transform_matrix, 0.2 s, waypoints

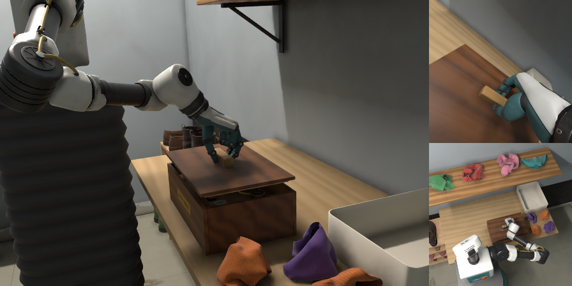R 340 -355 159, 3 0 -100, 100 -2 3, 18, tips 15 29 124, 24 62 125, 7 62 125, -10 42 56, -22 42 51. Base. Camera 7 -1289 476, 31 91 -27, 94 -33 -6
matrix: 0.017 1.000 0.026 0.340 1.000 -0.017 -0.001 -0.355 -0.001 0.026 -1.000 0.159; gripper: 0.018; thumb: 0.015 0.029 0.124; index: 0.024 0.062 0.125; middle: 0.007 0.062 0.125; ring: -0.010 0.042 0.056; little: -0.022 0.042 0.051
base: 0.000 0.000 0.000

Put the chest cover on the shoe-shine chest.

matrix: 0.017 1.000 0.026 0.340 1.000 -0.017 -0.001 -0.355 0.000 0.026 -1.000 0.160; gripper: 0.004; thumb: 0.019 0.059 0.112; index: 0.022 0.047 0.120; middle: 0.005 0.048 0.119
